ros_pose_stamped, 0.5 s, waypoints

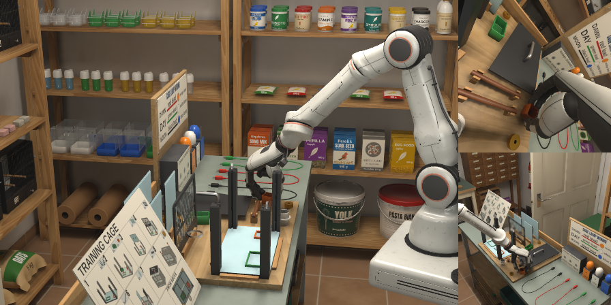R 623 -99 53, -3 -31 -95, 100 7 -5, 32, tips 21 39 177, 34 93 178, 9 92 178, -14 57 94, -30 55 85. Base. Camera -323 1701 889, 49 -81 -32, -86 -52 -1
pose: {position: {x: 0.6234, y: -0.0987, z: 0.0533}, orientation: {x: 0.670, y: 0.726, z: -0.124, w: 0.096}}
gripper: {position: 0.0322}
thumb: {thumb_x: 0.0215, thumb_y: 0.0392, thumb_z: 0.1769}
index: {index_x: 0.0338, index_y: 0.0931, index_z: 0.1784}
middle: {middle_x: 0.0092, middle_y: 0.0924, middle_z: 0.1780}
ring: {ring_x: -0.0140, ring_y: 0.0568, ring_z: 0.0940}
little: {little_x: -0.0304, little_y: 0.0553, little_z: 0.0849}
base: {forward: 0.0000, left: 0.0000, turn_left: 0.000}

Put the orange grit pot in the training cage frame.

pose: {position: {x: 0.6234, y: -0.0992, z: 0.0627}, orientation: {x: 0.670, y: 0.726, z: -0.124, w: 0.096}}
gripper: {position: 0.0144}
thumb: {thumb_x: 0.0235, thumb_y: 0.0605, thumb_z: 0.1702}
index: {index_x: 0.0324, index_y: 0.0819, index_z: 0.1749}
middle: {middle_x: 0.0087, middle_y: 0.0821, middle_z: 0.1739}
ring: {ring_x: -0.0139, ring_y: 0.0567, ring_z: 0.0859}
little: {little_x: -0.0289, little_y: 0.0565, little_z: 0.0781}
